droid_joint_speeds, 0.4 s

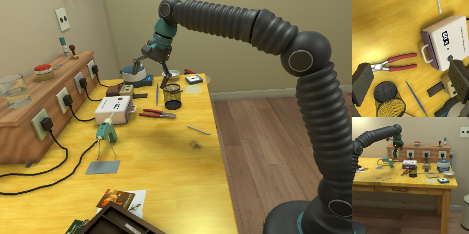R joints -5 18 64 17 78 -106, 670 121 176, 30 31 -90, 87 29 39, 96. Torso joints 155. Camera 95 628 489, 58 -63 -52, -77 -63 -8

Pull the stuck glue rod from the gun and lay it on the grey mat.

[-0.11, 0.05, -0.05, -0.08, -0.04, -0.37, 0.00, 0.000]
